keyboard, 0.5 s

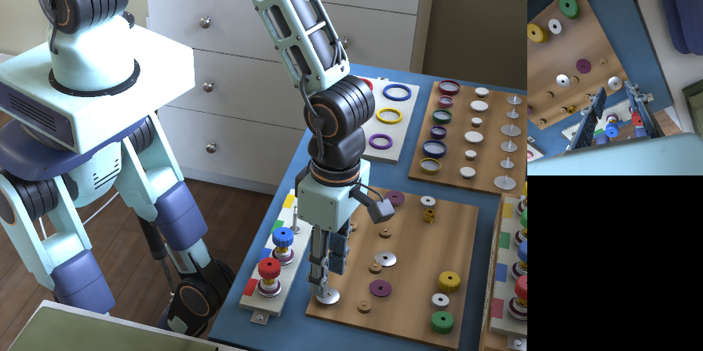R 95 807 797, 0 100 0, -53 0 -85, 43. Base. Camera 873, 0 62 78, 100 0 0

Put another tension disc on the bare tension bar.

> d2 f3 s2 q12
